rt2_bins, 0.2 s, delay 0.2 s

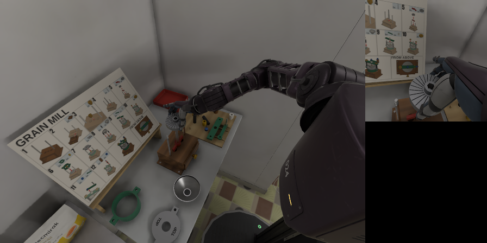R 445 -235 244, 38 34 -86, 70 -71 3, 81, tips -1 0 103, 21 116 87, 3 86 106, -13 85 102, -18 32 45. Base. Camera 262 182 742, 22 -63 -74, -96 -29 -4

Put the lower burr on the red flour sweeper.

0 129 127 108 128 128 128 23 128 128 128 128 128 128 128 128 128 128 128 128 128 128 128 128 128 128
